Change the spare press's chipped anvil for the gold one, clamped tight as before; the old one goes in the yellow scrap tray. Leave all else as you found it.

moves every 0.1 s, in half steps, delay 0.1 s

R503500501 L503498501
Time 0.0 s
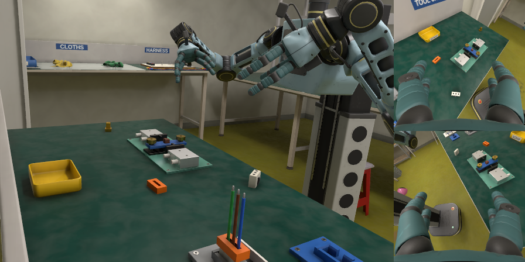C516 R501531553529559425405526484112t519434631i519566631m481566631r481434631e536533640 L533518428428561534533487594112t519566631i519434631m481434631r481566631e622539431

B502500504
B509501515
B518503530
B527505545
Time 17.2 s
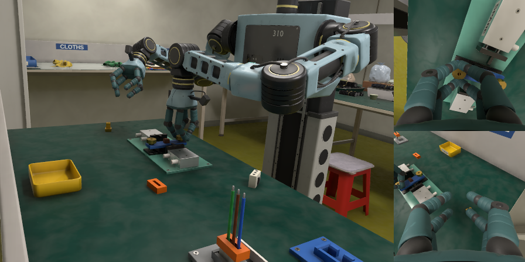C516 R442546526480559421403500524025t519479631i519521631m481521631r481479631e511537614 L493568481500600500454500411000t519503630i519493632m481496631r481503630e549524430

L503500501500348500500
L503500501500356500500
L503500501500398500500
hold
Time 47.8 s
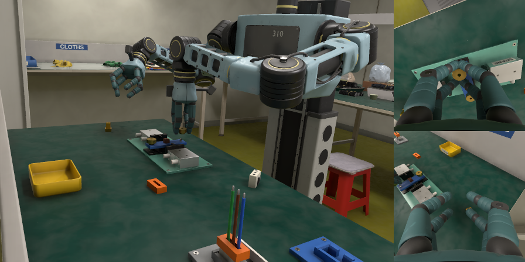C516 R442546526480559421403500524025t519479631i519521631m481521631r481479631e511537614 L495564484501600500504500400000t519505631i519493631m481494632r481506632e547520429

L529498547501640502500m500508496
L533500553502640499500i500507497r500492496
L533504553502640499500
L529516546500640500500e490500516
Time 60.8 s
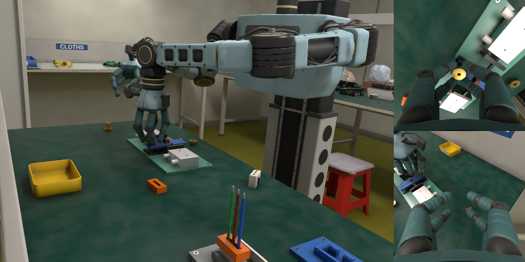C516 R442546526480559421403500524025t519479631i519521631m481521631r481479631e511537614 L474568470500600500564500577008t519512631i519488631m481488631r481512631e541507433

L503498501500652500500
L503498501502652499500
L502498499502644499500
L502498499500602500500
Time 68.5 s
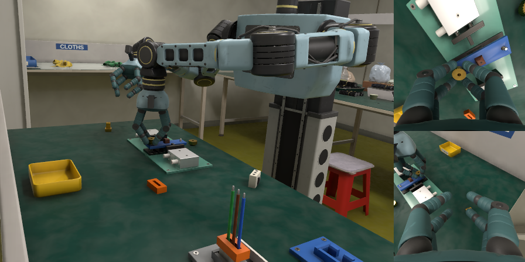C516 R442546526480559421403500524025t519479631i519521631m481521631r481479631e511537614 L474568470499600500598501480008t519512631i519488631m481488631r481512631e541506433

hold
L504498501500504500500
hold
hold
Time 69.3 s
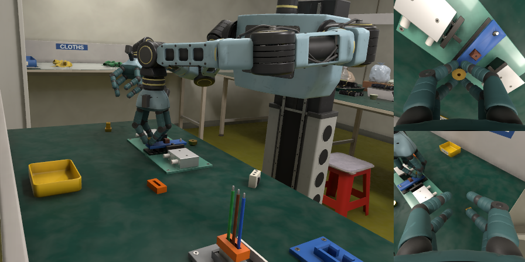C516 R442546526480559421403500524025t519479631i519521631m481521631r481479631e511537614 L474568470499600500594501466000t519508631i519493631m481492631r481508631e541506433

L504498499500496500500t500496500r500499500
L504498501500486500500t500497499i500507497m500507497r500493497
L504500501500456500500t500490495i500517491m500517491r500483491
L504500501500412500500t500485491i500525485m500524485r500476486
L504498501500376500500t500485492m500524486r500476487
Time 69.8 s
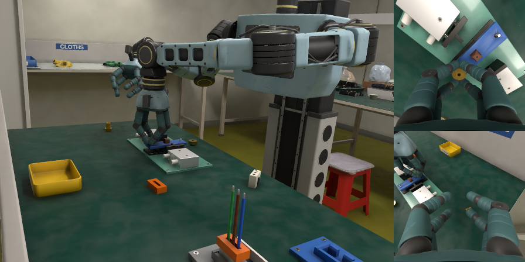C516 R442546526480559421403500524025t519479631i519521631m481521631r481479631e511537614 L474569470500600500598500480000t519506630i519495631m481494631r481505630e541506433

L503498501500356500500r500477487
L502498499500350500500e499512504
L502498499500350500500
L502498499500348500500
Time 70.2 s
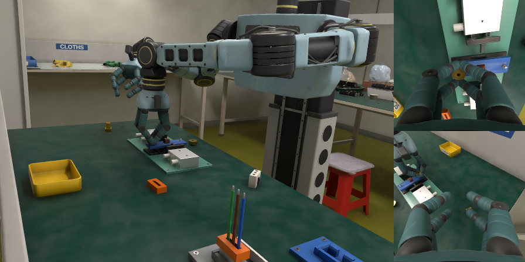C516 R442546526480559421403500524025t519479631i519521631m481521631r481479631e511537614 L474568470500600500574500567000t519505630i519495631m481496630r481502630e541508433

L502498499498348501500
L504498499498348501500
L504498499498348501500
L504498499500348500500
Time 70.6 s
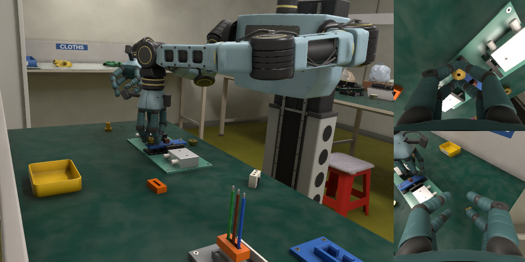C516 R442546526480559421403500524025t519479631i519521631m481521631r481479631e511537614 L474568470500600500506500600000t519505630i519495631m481495631r481503630e541509434

L504498499500348500500r500480487
L504498499500350500500
L506498498498350501500
L506498498498348501500
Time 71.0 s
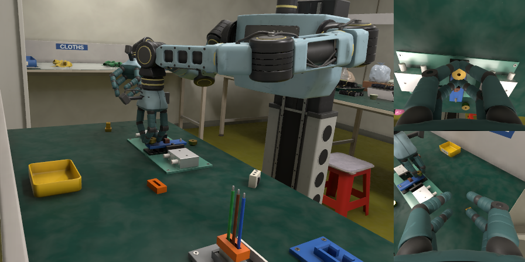C516 R442546526480559421403500524025t519479631i519521631m481521631r481479631e511537614 L474568470501600500426500567000t519505630i519495631m481495631r481503630e541510434

L504498501500348500500e501516504
L504498501500348500500
L504498501500348500500
L504498501500348500500
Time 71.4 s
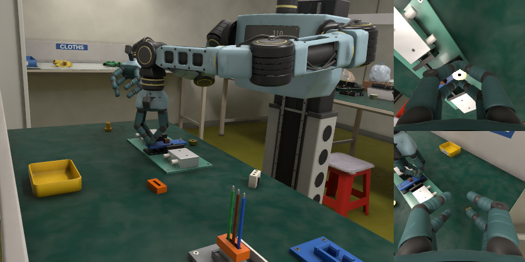C516 R442546526480559421403500524025t519479631i519521631m481521631r481479631e511537614 L474568470500600500401500484000t519504630i519497630m481496631r481503630e542512434

L504498501498348501500
L504498501500348500500
L504498501500350500500
L504498499500350500500
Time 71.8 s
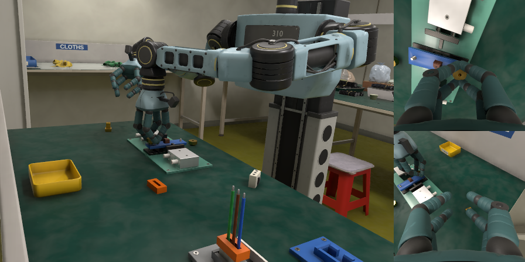C516 R442546526480559421403500524025t519479631i519521631m481521631r481479631e511537614 L474568470500600500460500408000t519505630i519497630m481496631r481503630e542514434

L504498501500348500500
L504498501500348500500
L504498501500348500500r500480488
L504498501500376500500
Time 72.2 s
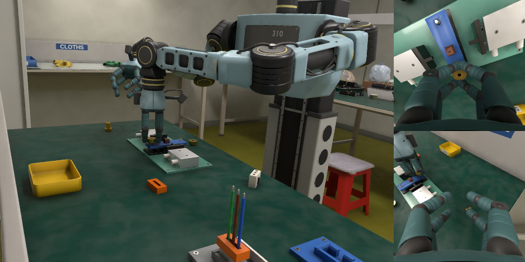C516 R442546526480559421403500524025t519479631i519521631m481521631r481479631e511537614 L474568470500600500537500407000t519504630i519497630m481496631r481502629e542516434

L504498501500422500500
hold
hold
hold
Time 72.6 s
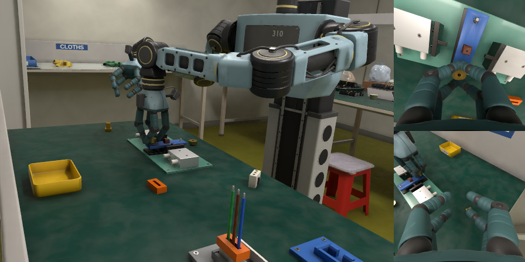C516 R442546526480559421403500524025t519479631i519521631m481521631r481479631e511537614 L474568470500600500574500432000t519504630i519497630m481495631r481502629e543517435

hold
L504500501500514500500r500481488
L504500501500530500500t500492496i500514492m500516491r500487493
L504498501500572500500t500501499i500501498m500503497r500500499
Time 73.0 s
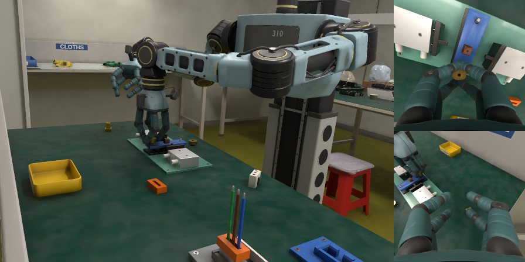C516 R442546526480559421403500524025t519479631i519521631m481521631r481479631e511537614 L474568470500600500570500428000t519505630i519496630m481495631r481502629e543516435

L504498501500610500500t500507501i500493501m500494500r500509502
L504498501500638500500i500493500m500492500r500509501
L503498501500650500500i500494501m500490502r500509502
L503498503500654500500i500495501m500491502
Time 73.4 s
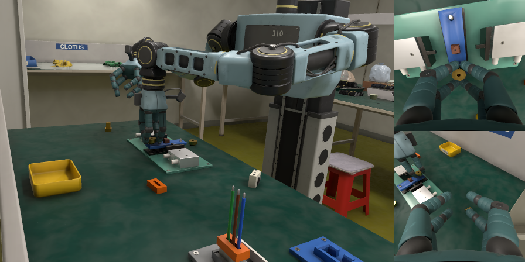C516 R442546526480559421403500524025t519479631i519521631m481521631r481479631e511537614 L474568470500600500518500402004t519511631i519490631m481492630r481510631e542514434

L503500501500654500500i500498500r500502500
L502498499500652500500m500499500
L502500499500650500500m500502500r500499500
L502498499500650500500e500494500
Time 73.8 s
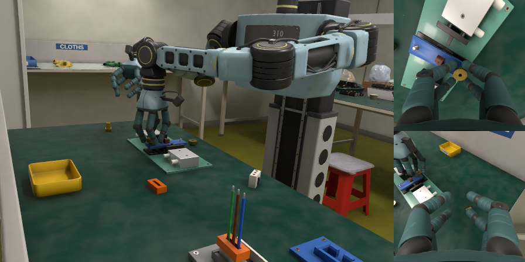C516 R442546526480559421403500524025t519479631i519521631m481521631r481479631e511537614 L474568470500600500434500425007t519511631i519488631m481486631r481513631e542512434

L504498499500652500500
L504498499500652500500
L504498499500652500500
L502498499500650500500
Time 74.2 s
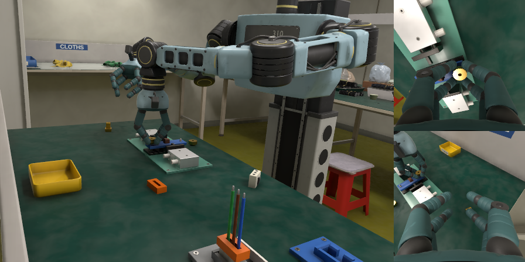C516 R442546526480559421403500524025t519479631i519521631m481521631r481479631e511537614 L474568470500600500400500505007t519511631i519488631m481488631r481512631e542511434

L502498499502650499500
L502500499502650499500
L503500501500652500500
L504500501501652502500
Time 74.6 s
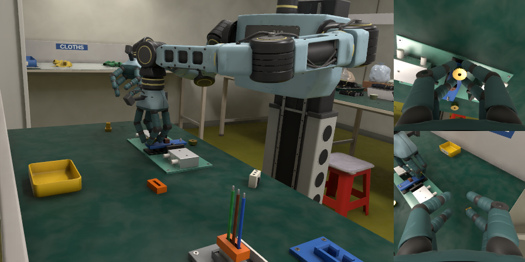C516 R442546526480559421403500524025t519479631i519521631m481521631r481479631e511537614 L474568470501600500440501580007t519511631i519488631m481488631r481512631e541509434

L504498499501652502500
L504498499500650500500
L502498499500650500500
L503498501500652500500
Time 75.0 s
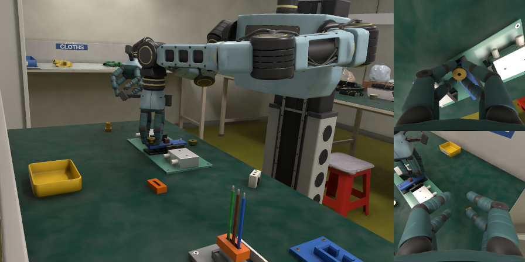C516 R442546526480559421403500524025t519479631i519521631m481521631r481479631e511537614 L474568470500600499536501593007t519511631i519488631m481488631r481512631e541508433

L502498499502652499500
L502498499502652499500
L502498499500650500500
L502498499500650500500
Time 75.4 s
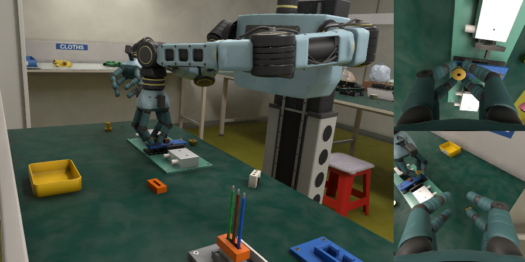C516 R442546526480559421403500524025t519479631i519521631m481521631r481479631e511537614 L474568470500600500591500541007t519511631i519488631m481488631r481512631e541507433

L502498499500642500500
L502500499500602500500
L504500499500554500500
hold
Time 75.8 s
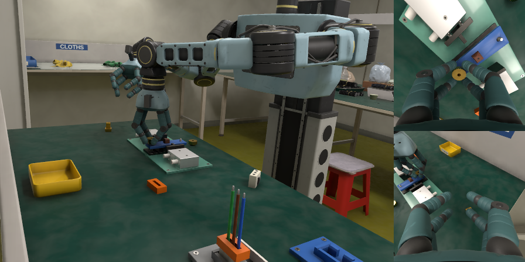C516 R442546526480559421403500524025t519479631i519521631m481521631r481479631e511537614 L474568470500600500594500467007t519511631i519488631m481488631r481512631e541506433

hold
hold
L503498501500500500500
Lt500496500i500504500m500505500r500494500
hold
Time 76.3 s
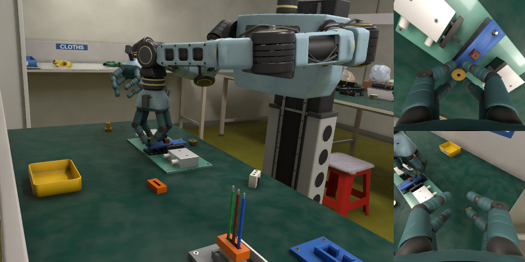C516 R442546526480559421403500524025t519479631i519521631m481521631r481479631e511537614 L474568470500600500594500465006t519511631i519488631m481489631r481511631e541506433

Lt500496500i500504500m500506499r500494499
Lt500496500i500504500m500501499r500496499
L502500499500496500500t500496500i500504500
L503500501500486500500t500498499i500503499m500505498r500495498
L503498501500456500500t500495497i500509495m500512495r500489495
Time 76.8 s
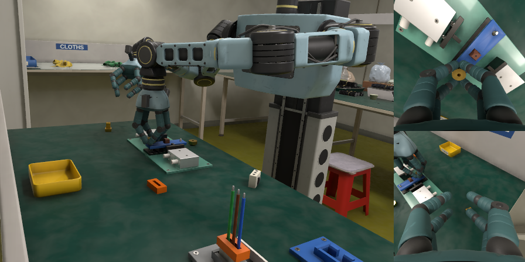C516 R442546526480559421403500524025t519479631i519521631m481521631r481479631e511537614 L474568470500600500594500467000t519506631i519492631m481491631r481506631e541506433

L503498501500412500500t500491495i500515492m500518492r500483492
L504498501501376502500m500516493r500485493e500512500
L504498501501356502500t500490495i500515492m500517491r500484491
L503498501501350502500t499489495i500517491m500517491r500484491
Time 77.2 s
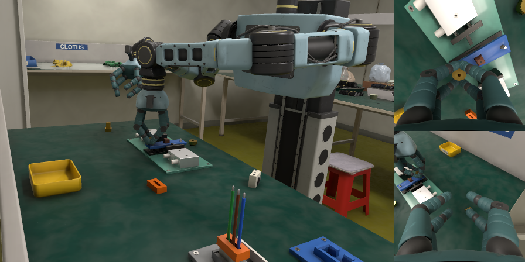C516 R442546526480559421403500524025t519479631i519521631m481521631r481479631e511537614 L474568470500600500599500517000t519504630i519495630m481495630r481503630e541507433

L503498501500348500500t499490495i500517491m500520489r500481489
L504498501500348500500t499488493i500519488m500522487r500479487
L504498499500348500500t500488493i500520488
L504498499500348500500
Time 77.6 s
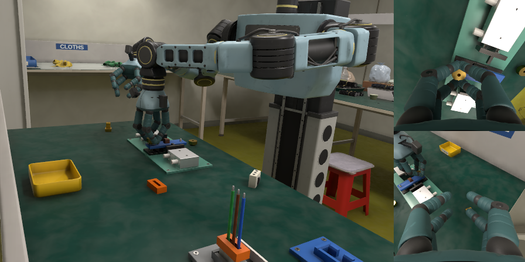C516 R442546526480559421403500524025t519479631i519521631m481521631r481479631e511537614 L474568470500600500539500592000t519504629i519496629m481495630r481502630e542508433

L504498499500348500500
L504498499498348501500
L504498501498350501500
L504498501500350500500
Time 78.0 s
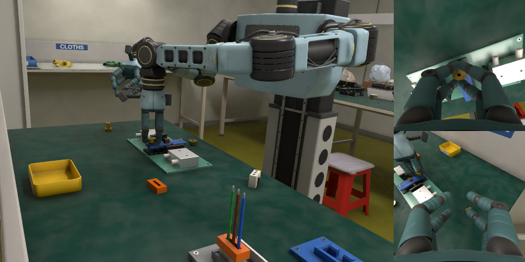C516 R442546526480559421403500524025t519479631i519521631m481521631r481479631e511537614 L474568470500600500462500593000t519504629i519496629m481495630r481502630e542509433

L504498501500348500500
L504498501500348500500
L504498501500348500500
L504498501500348500500
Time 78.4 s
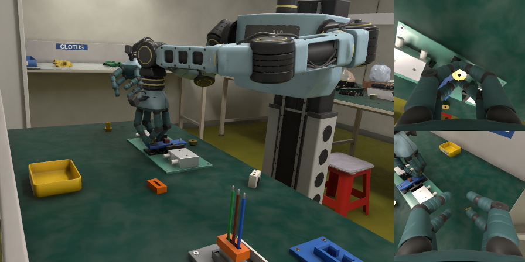C516 R442546526480559421403500524025t519479631i519521631m481521631r481479631e511537614 L474568470500600500402500518000t519505629i519496629m481496630r481502630e542510434

L504498501500348500500e499514504
L504498501500348500500
L504498501500348500500
L504498499500348500500
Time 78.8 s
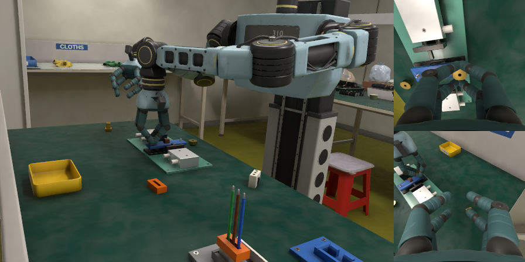C516 R442546526480559421403500524025t519479631i519521631m481521631r481479631e511537614 L474568470500600500418500443000t519505630i519497629m481496630r481503630e542512434

L504498499500348500500
L504498499500348500500
L504498499500348500500
L504498501500348500500
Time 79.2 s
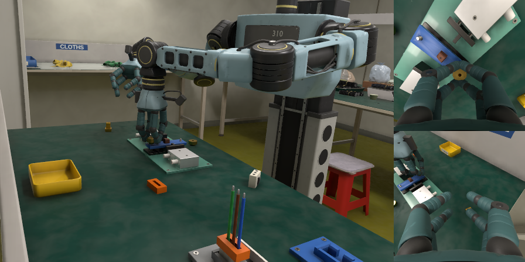C516 R442546526480559421403500524025t519479631i519521631m481521631r481479631e511537614 L474568470500600500493500400000t519506630i519496630m481496630r481503630e542514434

L504498501500348500500e500520508
L504498501500376500500
L504498501500424500500
L504498501500466500500
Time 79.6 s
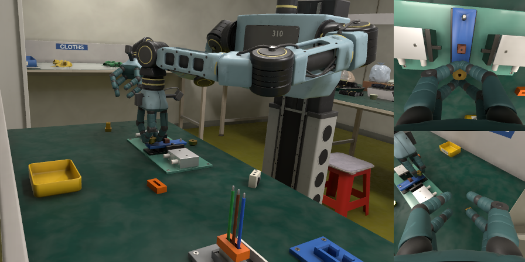C516 R442546526480559421403500524025t519479631i519521631m481521631r481479631e511537614 L474568470500600500570500429000t519506630i519495630m481496630r481503630e542517435

hold
hold
hold
L504498501500512500500i500520488r500480487
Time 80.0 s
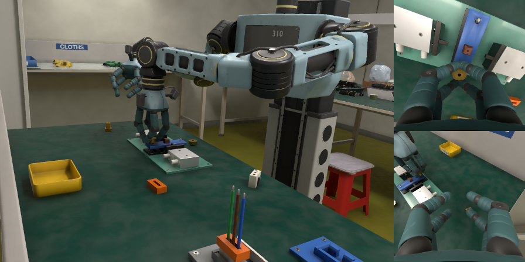C516 R442546526480559421403500524025t519479631i519521631m481521631r481479631e511537614 L474568470500600500574500433000t519506630i519495630m481495630r481503630e542517435

L504498501500530500500t499491495i500514492m500515491r500486491
L504498501500568500500t499499499i500502498m500503498r500499498
L504498501500604500500t500507502i500492502m500493501r500509501
L504498501500630500500t500509502i500491502m500491501r500510501
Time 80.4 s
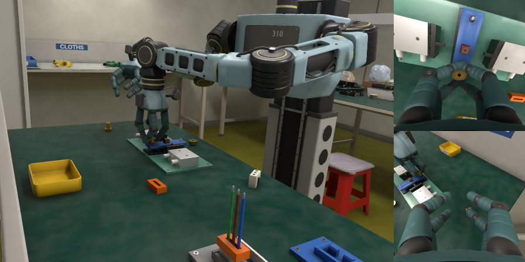C516 R442546526480559421403500524025t519479631i519521631m481521631r481479631e511537614 L474568470500600500557500418000t519504629i519497629m481497629r481503629e542516435

L504498501500640500500t500509503i500491503m500490502r500510502
L504498499500644500500t500504501i500495501m500492501r500507501
L502500499502642499500i500498501m500497501r500503501
L501498497500642500500t500499500m500501500r500499500
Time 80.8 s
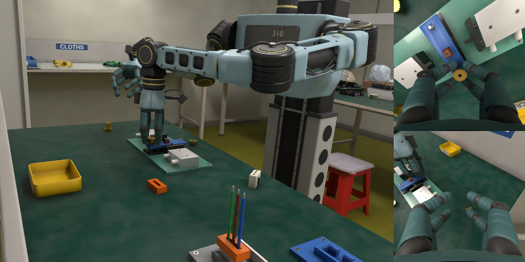C516 R442546526480559421403500524025t519479631i519521631m481521631r481479631e511537614 L474568470500600500479500402009t519513631i519488631m481486631r481514631e542514434

L502498499500640500500
L504498499500642500500i500501500
L503498501500640500500
L502498499500642500500
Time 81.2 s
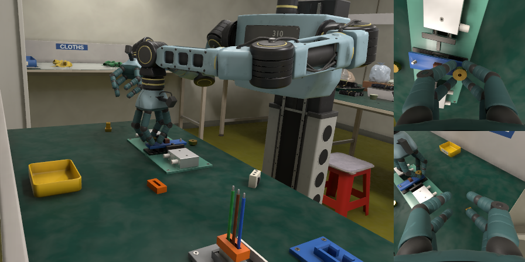C516 R442546526480559421403500524025t519479631i519521631m481521631r481479631e511537614 L474568470501600500409500459008t519512631i519488632m481488631r481513631e542511434

L502500499500640500500
L504498499502642499500
L504498499502640499500
L502498499501642502500
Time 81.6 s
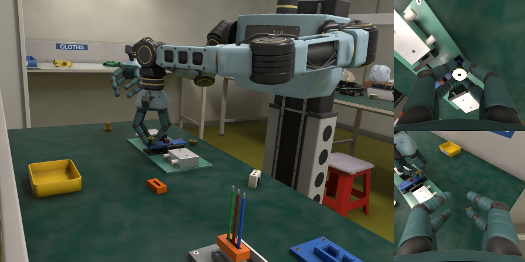C516 R442546526480559421403500524025t519479631i519521631m481521631r481479631e511537614 L474568470501600500408501540008t519512631i519488631m481488631r481512631e541510434

L503498501501640502500
L503500501501640502500
L504500499500640500500
L504498499500642500500
